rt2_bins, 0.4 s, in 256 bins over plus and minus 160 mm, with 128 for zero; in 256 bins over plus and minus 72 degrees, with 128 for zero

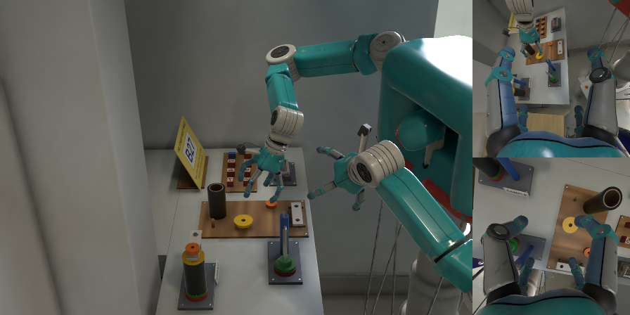R 436 -252 180, 36 -9 -93, -76 -61 -24, 92, tips 0 -53 123, 53 0 123, 0 52 123, -52 0 123. L 359 53 376, -5 -78 -63, -95 -16 27, 126, tips 0 73 123, 73 0 123, 0 -73 123, -73 0 123. Base. Camera 903 1018 1091, -26 -82 -51, -94 33 -4

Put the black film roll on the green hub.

0 162 65 121 126 105 122 63 128 128 128 128 128 128 128 128 128 128 128 128 128 128 128 128 128 128 0 128 128 128 128 128 128 128 128 128 128 128 128 128 128 128
